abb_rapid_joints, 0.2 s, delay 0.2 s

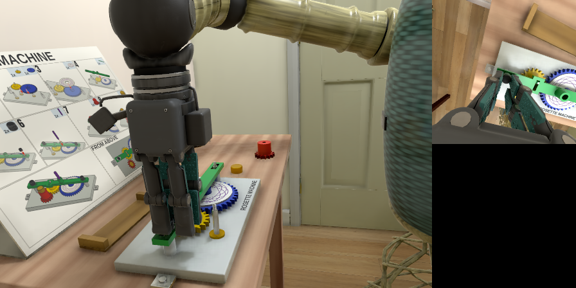R joints 107 -13 87 93 -74 -82 -81, 461 401 69, 1 1 -100, 10 -99 -1, 16. Torso joints 440. Camera 272 726 268, 36 -89 -29, -93 -35 -8
MoveAbsJ [107.0,-12.8,87.1,93.5,-74.3,-82.3,-81.0], vmax, fine, tool0;
g_MoveTo 16.3;
Set_torso [439.8];

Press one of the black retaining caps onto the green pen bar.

MoveAbsJ [105.7,-12.9,86.8,93.3,-74.9,-82.4,-81.1], vmax, fine, tool0;
g_MoveTo 7.5;
Set_torso [439.0];
